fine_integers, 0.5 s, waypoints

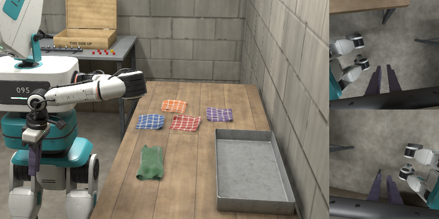R 338 -91 137, 7 18 -98, -100 0 -7, 18. L 338 83 137, 7 -17 -98, 100 0 7, 18. Base. Camera 1446 608 876, -91 -6 -41, -7 100 0
33814,-9092,13718,-20969,20932,1116,1762,33809,8341,13729,21102,20899,-1126,1805,0,0,0

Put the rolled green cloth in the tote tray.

33855,-8989,13704,-20970,20937,1115,1762,33847,8445,13714,21101,20897,-1132,1806,913,30,1251
